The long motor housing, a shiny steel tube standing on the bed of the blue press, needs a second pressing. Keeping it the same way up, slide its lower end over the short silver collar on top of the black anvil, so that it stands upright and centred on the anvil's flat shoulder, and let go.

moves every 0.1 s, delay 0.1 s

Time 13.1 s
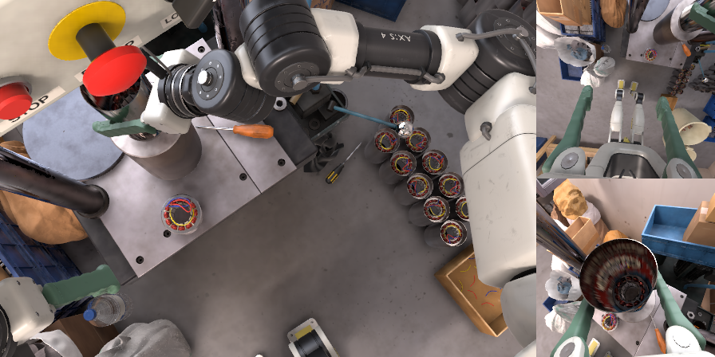C580 R446681311427566519527502596086e572651310 L444647236500600500582500557124e390564187

R501506500
R502505500
R501503499
R501501499
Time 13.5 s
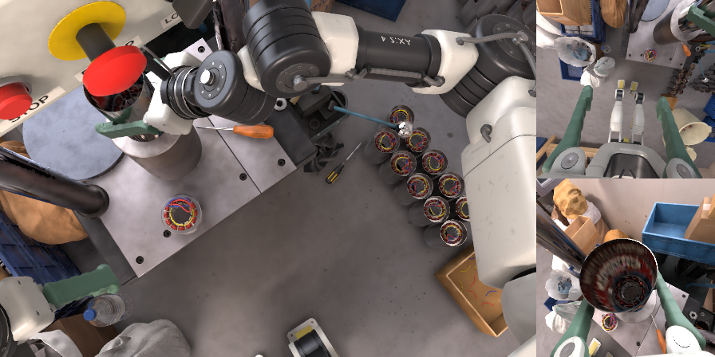C580 R446684311427566518527503596086e573653309 L444647236500600500582500557124e390564187

R501500499
hold
hold
R500502499500500500537
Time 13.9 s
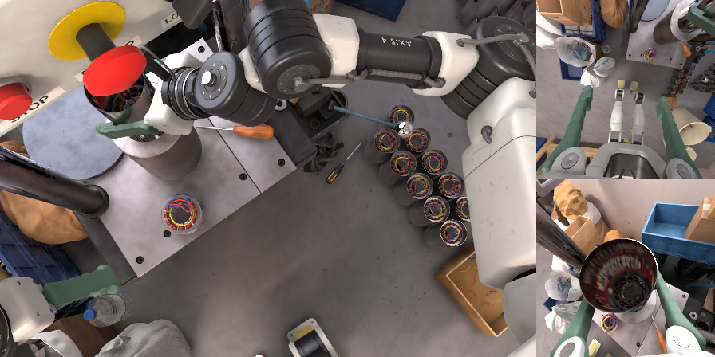C580 R446684311427565519527503596086e573653309 L444647235500600500582500557124e390564187

hold
R500502499500500499500
hold
hold
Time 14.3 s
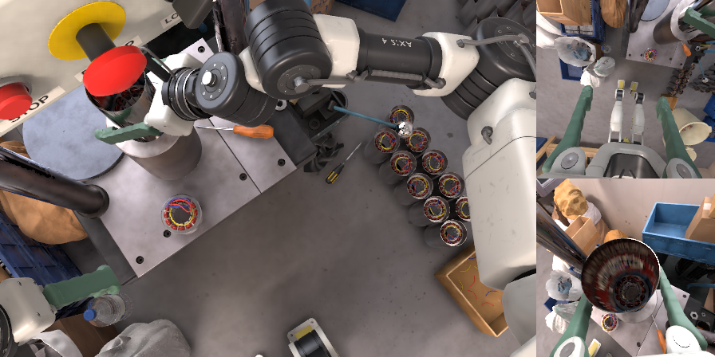C580 R446685311427565518527503596110e573654308 L444647235500600500582500557124e390564187

hold
hold
hold
R506500498
R517500495
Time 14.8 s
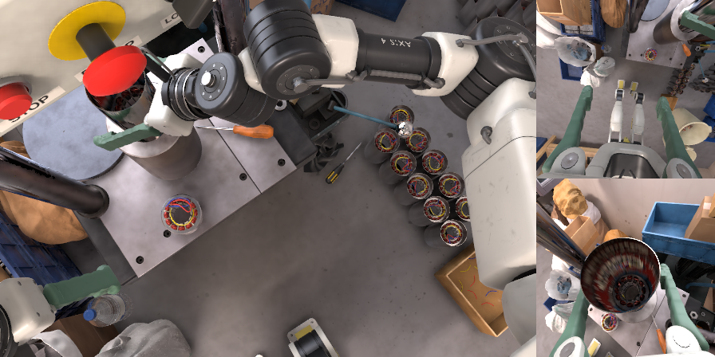C580 R446685311427566518527503596124e573654309 L444647235500600500582500557124e390564187

R529499493
R538498490
R544496488e543491497
R548495487
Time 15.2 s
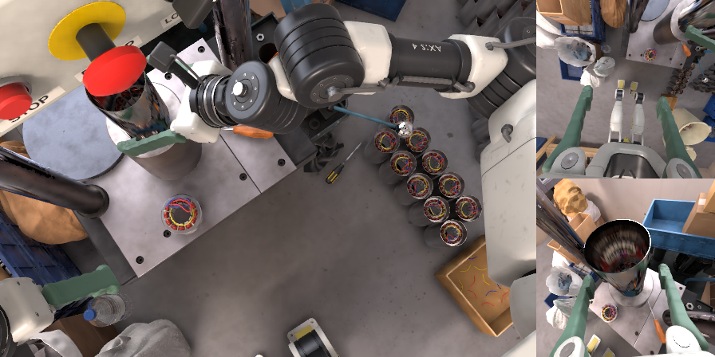C580 R457684308427566519527503596124e583653308 L444647235500600500582500557124e390564187

R547493488
R543493488
R536493490
R529494492
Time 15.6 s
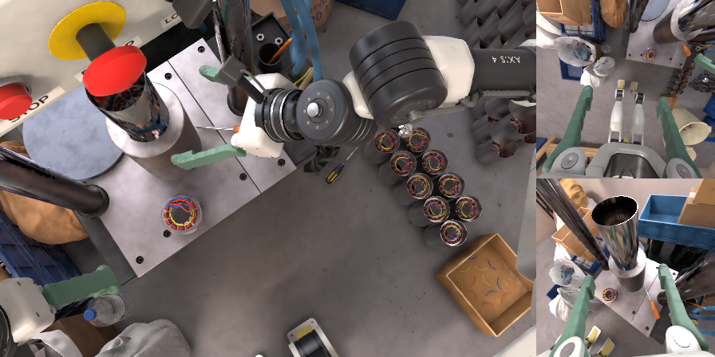C580 R477682303427565519527502596124e603648305 L444647235500600500582500557124e390564187

R519496495
R508498498
hold
hold
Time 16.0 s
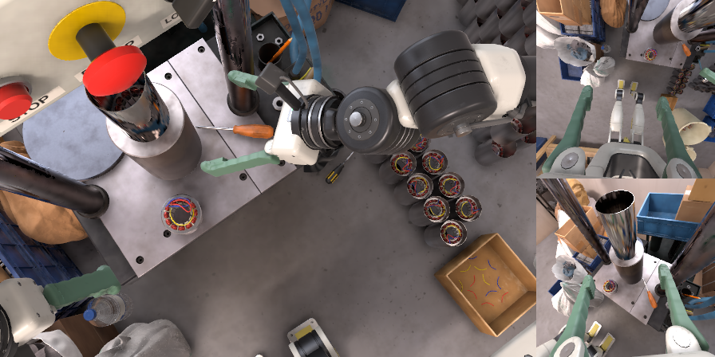C580 R486680300427565519527503596124e612644302 L444647235500600500582500557124e390564187

hold
hold
hold
R501501501
hold
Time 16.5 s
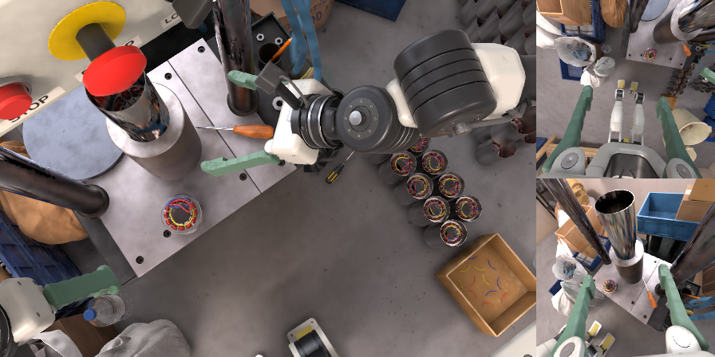C580 R486680300427566518527503596124e612644302 L444647235500600500582500557124e390564187

hold
hold
hold
hold
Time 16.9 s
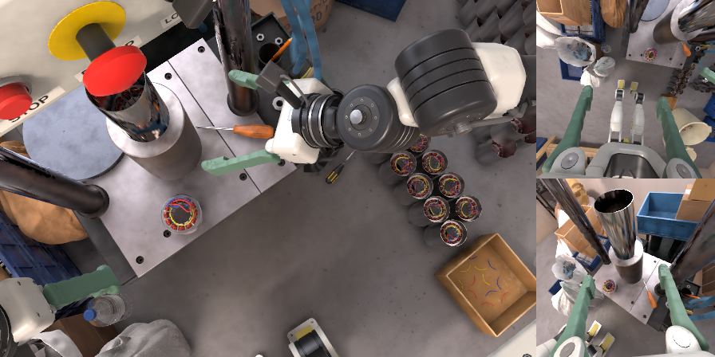C580 R486680300427566519527503596124e613644302 L444647235500600500582500557124e390564187

hold
hold
hold
hold
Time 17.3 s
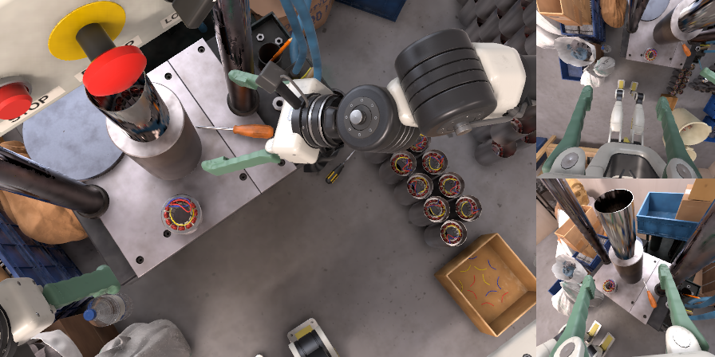C580 R486680300427566518527503596124e613644302 L444647235500600500582500557124e390564187

done
